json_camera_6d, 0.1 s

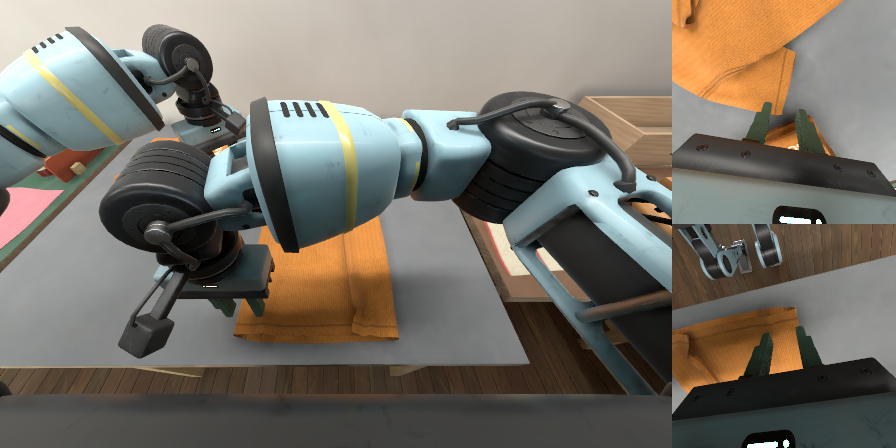R -136 124 332, -1 70 71, -100 0 -2, 33. L -229 -114 491, 1 62 78, -72 54 -43, 34. Base. Head 0 52. Camera 393, 0 -61 -79
{"right": {"position": [-0.136, 0.124, 0.332], "rotation": [0.013, 0.714, -0.700, -1.000, 0.000, -0.018], "gripper": 0.033}, "left": {"position": [-0.229, -0.114, 0.491], "rotation": [0.692, 0.562, -0.454, -0.722, 0.545, -0.426], "gripper": 0.034}, "base": [0.000, 0.000, 0.000], "head": [0.001, 0.908]}

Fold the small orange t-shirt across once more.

{"right": {"position": [-0.149, 0.135, 0.336], "rotation": [0.012, 0.718, -0.696, -1.000, 0.007, -0.010], "gripper": 0.033}, "left": {"position": [-0.232, -0.114, 0.505], "rotation": [0.709, 0.554, -0.437, -0.706, 0.563, -0.431], "gripper": 0.034}, "base": [0.000, 0.000, 0.000], "head": [0.000, 0.906]}
